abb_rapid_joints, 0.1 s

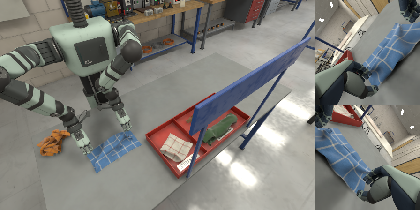R joints 113 28 12 132 7 54 -26, 390 -214 48, 0 -1 -100, 100 4 0, 27, tips 13 20 104, 18 59 105, 4 59 105, -11 60 102. L joints 100 -16 49 112 69 34 43, 378 -16 47, -2 -1 -100, -100 -4 2, 28, tips 13 -19 104, 18 -60 105, 3 -59 105, -10 -59 102. Torso joints 835. Base. Camera 922 -155 770, -58 39 -72, 57 82 -1
T_ROB_R: MoveAbsJ [112.9,28.0,12.1,132.0,7.4,53.8,-25.9], vmax, fine, tool0;
T_ROB_R: g_MoveTo 27.1;
T_ROB_R: Set_thumb [12.6,19.5,104.4];
T_ROB_R: Set_index [17.6,59.1,105.1];
T_ROB_R: Set_middle [3.6,59.3,105.1];
T_ROB_R: Set_ring [-10.9,59.9,102.0];
T_ROB_L: MoveAbsJ [100.3,-16.5,49.2,112.3,69.3,34.2,43.5], vmax, fine, tool0;
T_ROB_L: g_MoveTo 27.6;
T_ROB_L: Set_thumb [12.6,-19.2,104.3];
T_ROB_L: Set_index [17.7,-59.5,105.5];
T_ROB_L: Set_middle [3.5,-59.4,104.9];
T_ROB_L: Set_ring [-10.1,-59.2,102.3];
Set_torso [835.4];
Set_base [0.0,0.0,0.0];

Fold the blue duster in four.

T_ROB_R: MoveAbsJ [109.6,27.7,12.2,130.3,5.4,55.4,-27.4], vmax, fine, tool0;
T_ROB_R: Set_thumb [12.7,19.6,104.7];
T_ROB_R: Set_index [17.6,58.5,105.6];
T_ROB_R: Set_middle [3.5,59.2,105.0];
T_ROB_L: MoveAbsJ [98.2,-17.5,47.5,110.5,68.3,35.6,42.9], vmax, fine, tool0;
T_ROB_L: g_MoveTo 27.4;
T_ROB_L: Set_thumb [12.7,-18.9,104.4];
T_ROB_L: Set_middle [3.3,-60.1,105.4];
T_ROB_L: Set_ring [-10.2,-59.2,102.3];
Set_base [0.0,-0.1,0.0];
